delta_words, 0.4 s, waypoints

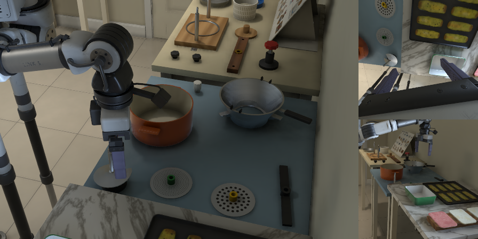R -113 579 634, 0 100 0, 9 0 -100, 110. Base. Camera 905, 0 62 78, 100 0 0

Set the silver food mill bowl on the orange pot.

R up 1 away 1 tipaway 0 B509491500
